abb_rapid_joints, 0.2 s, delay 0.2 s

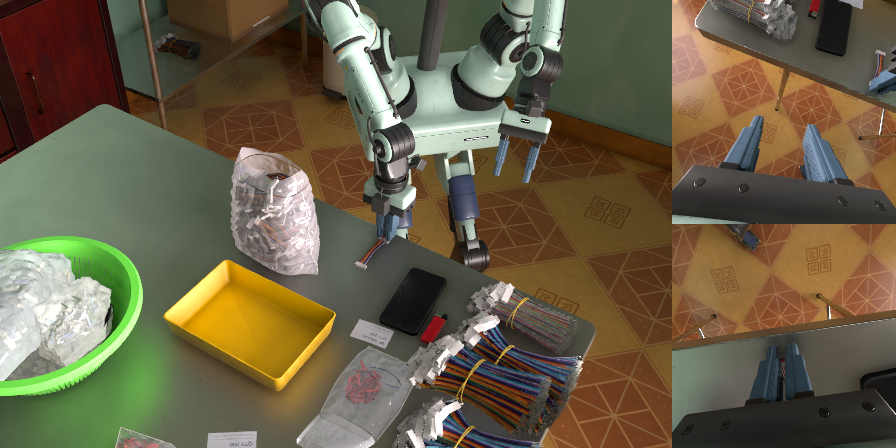R joints 18 25 19 106 -40 47 69, 356 -235 19, 0 -1 -100, 71 70 0, 10. L joints -75 18 -59 126 31 11 130, 356 25 131, 46 -33 -83, -58 -82 0, 49. Torso joints 261. Camera 1445 -579 1029, -74 16 -66, 21 98 1
T_ROB_R: MoveAbsJ [17.8,24.8,18.6,106.3,-39.6,46.7,69.0], vmax, fine, tool0;
T_ROB_R: g_MoveTo 10.0;
T_ROB_L: MoveAbsJ [-74.5,18.0,-59.0,125.6,30.9,11.1,129.6], vmax, fine, tool0;
T_ROB_L: g_MoveTo 48.9;
Set_torso [260.6];

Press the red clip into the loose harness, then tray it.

T_ROB_R: MoveAbsJ [18.5,23.9,19.5,106.3,-38.6,47.4,65.7], vmax, fine, tool0;
T_ROB_R: g_MoveTo 19.1;
T_ROB_L: MoveAbsJ [-74.7,18.0,-59.2,125.5,30.8,11.2,129.7], vmax, fine, tool0;
